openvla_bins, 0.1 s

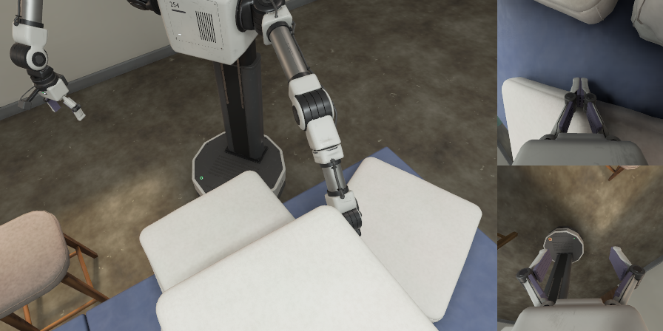R -580 -167 1072, 6 59 80, -90 -31 30, 96. L 318 346 981, 24 91 35, -70 -8 71, 0. Camera 1048, -6 -59 -80

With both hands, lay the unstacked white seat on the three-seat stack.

128 128 128 128 128 128 255 134 120 132 131 119 128 1
